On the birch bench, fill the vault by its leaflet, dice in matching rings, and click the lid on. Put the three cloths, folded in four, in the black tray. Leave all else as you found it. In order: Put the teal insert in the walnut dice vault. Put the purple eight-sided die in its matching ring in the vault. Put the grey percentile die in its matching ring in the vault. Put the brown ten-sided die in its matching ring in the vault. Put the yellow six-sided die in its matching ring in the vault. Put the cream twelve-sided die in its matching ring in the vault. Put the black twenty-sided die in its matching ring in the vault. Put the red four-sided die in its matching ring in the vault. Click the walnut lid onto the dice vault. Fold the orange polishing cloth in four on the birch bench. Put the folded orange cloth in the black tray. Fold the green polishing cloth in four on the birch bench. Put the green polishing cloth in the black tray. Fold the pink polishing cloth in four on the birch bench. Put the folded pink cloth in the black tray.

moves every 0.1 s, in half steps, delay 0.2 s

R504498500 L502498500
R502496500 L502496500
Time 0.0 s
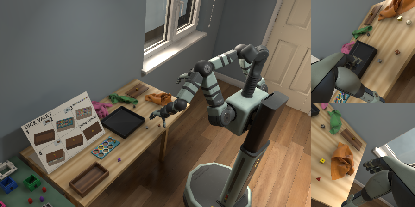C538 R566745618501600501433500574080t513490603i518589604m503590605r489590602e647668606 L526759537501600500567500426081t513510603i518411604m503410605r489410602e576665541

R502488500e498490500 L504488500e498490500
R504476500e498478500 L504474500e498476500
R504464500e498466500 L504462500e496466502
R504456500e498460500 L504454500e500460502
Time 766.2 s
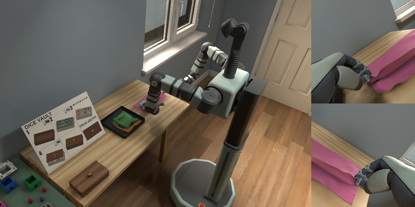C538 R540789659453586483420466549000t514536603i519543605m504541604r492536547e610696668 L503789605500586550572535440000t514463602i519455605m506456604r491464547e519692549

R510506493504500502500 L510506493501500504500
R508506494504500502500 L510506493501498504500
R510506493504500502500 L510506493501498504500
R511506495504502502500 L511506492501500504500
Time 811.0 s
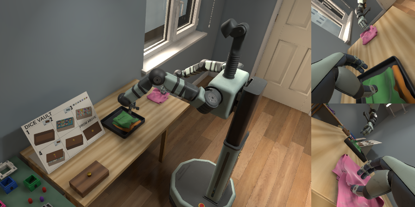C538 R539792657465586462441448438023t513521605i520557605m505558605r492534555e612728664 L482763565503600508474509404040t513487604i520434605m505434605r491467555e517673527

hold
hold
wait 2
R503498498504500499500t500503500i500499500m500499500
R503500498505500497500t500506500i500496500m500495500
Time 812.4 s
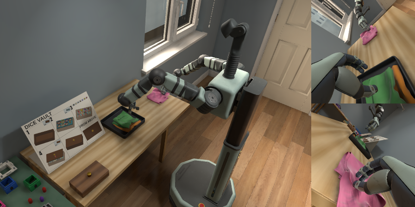C538 R539793658472591470438458434005t513531605i520549605m505548605r492534555e607718665 L482763565503600508474509404040t513487604i520434605m505434605r491467555e517673527

R503498498503500498500t500507500i500495500m500494500
Rt500507499i500494499m500493499
Rt499504499i499492498
Rt500513497m499493497
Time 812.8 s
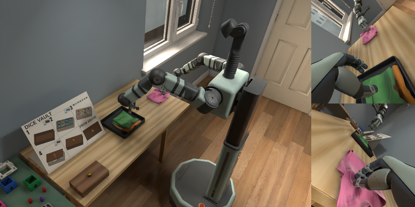C538 R539794658474593473437463432000t513533606i521546606m506544607r492534555e606715665 L482763565503600509474509404040t513487604i520434605m505434605r491467555e517673527

R502500499t501519494i497493497m498491495r500500498
Rt502523492i497494497m498488494
Rr500500498
Rr500500498
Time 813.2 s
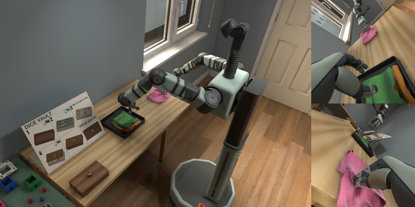C538 R539794658474593473437463432000t513534606i520539604m506543607r492534555e606715665 L482763565503600508474509404040t513487604i520434605m505434605r491467555e517673527

Rr500500498
Rr500500498
Rm503491495r500500498
R504498499r500500498
R504496499r500500498
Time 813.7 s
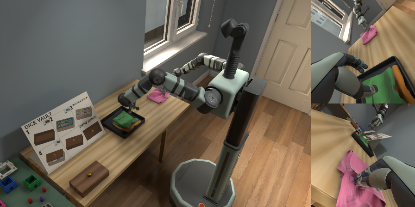C538 R539794658474593473437463432000t511536605i518539604m502540606r492534551e606715665 L482763565503600509474509404040t513487604i520434605m505434605r491467555e517673527

R506494501r500501498
R508492501500502497500r500501498
R511492505
R511492505502500499500r500501499
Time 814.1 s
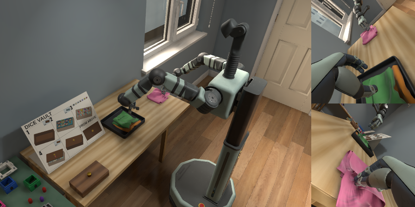C538 R540793659474593473437463432000t511536605i518539604m502540606r492535549e606715665 L482763565503600509474509404040t513487604i520434605m505434605r491467555e517673527

R512494506502500499500r500501499
R511494505502500499500
R509496506
R508496504502500499500
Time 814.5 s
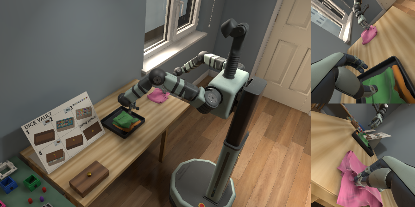C538 R542792660475593474435465432000t511536605i518539604m502540606r492536547e606712666 L482763565503600509474509404040t513487604i520434605m505434605r491467555e517673527

R507498503i499493497
Rt503520493
hold
R503498498i497494498
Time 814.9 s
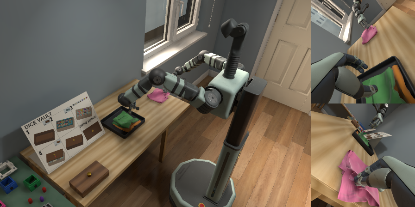C538 R543792662476594475435466432000t511537605i519539604m502540606r492536547e607711666 L482763565503600508474509404040t513487604i520434605m505434605r491467555e517673527

hold
hold
Rm502493496
hold
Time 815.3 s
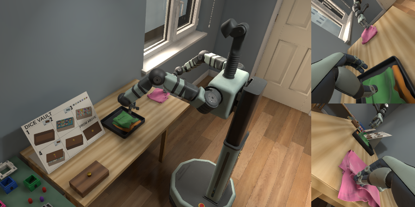C538 R543792662476594475435466432000t512540605i520540605m502538606r492536547e607711666 L482763565503600508474509404040t513487604i520434605m505434605r491467555e517673527

R504498499t501511496i499495498m502496497r500500501
R506498501502498499500t500493500i501508501m502508499r500499504
R510496503t500476502i501517501m501524502r500500505
R511496505503498498500t500475501i500517500m501524502r500498507
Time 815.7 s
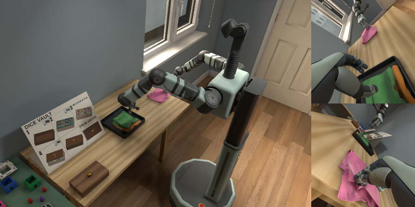C538 R543792662476594475435466432000t512543604i520542605m504537605r492536547e607711666 L482763565503600509474509404040t513487604i520434605m505434605r491467555e517673527

R512496506502498496500i499515499m500516501
R511494505502496496500t500488499i499509499m500508499
R511494505503498498500m500504499
R512492506505498497500
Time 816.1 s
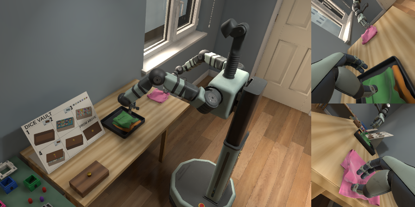C538 R545792663479595477435468431026t513521605i521559606m505560606r492534554e607710667 L482763565503600509474509404040t513487604i520434605m505434605r491467555e517673527

R512494504
R511492505503498498500
R511492505505498497500
R511492505505498497500
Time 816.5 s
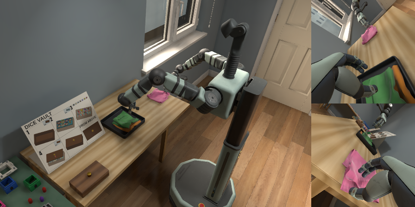C538 R547791665481596479436471429036t513515604i520564605m505564605r492534555e607707667 L482763565503600508474509404040t513487604i520434605m505434605r491467555e517673527

R508494504503500498500
R508496504503500498500
hold
hold
